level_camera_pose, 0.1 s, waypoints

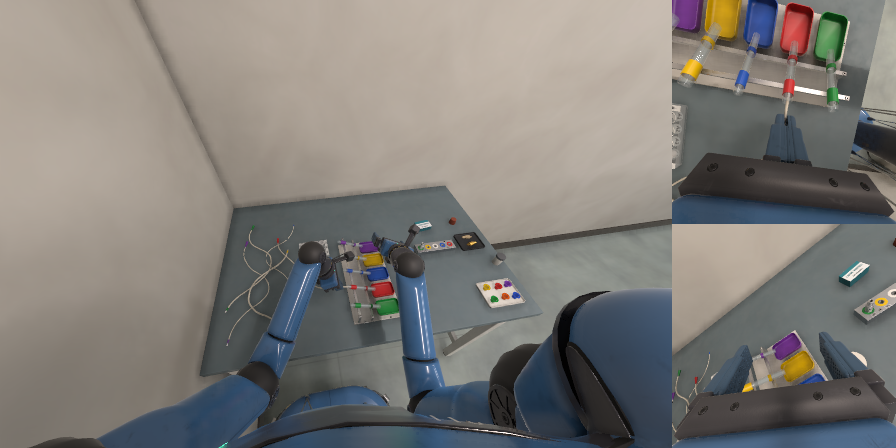R 188 648 498, -3 58 82, 95 28 -16, 94. L 8 728 362, 34 94 5, 16 0 -99, 3. Base. Camera 1650, 0 74 67, 100 0 0
R547662374497558582595528484094 L502682340534594505516500401003 B500500500

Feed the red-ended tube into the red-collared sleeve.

R547662375 L506683341534594505516500401000
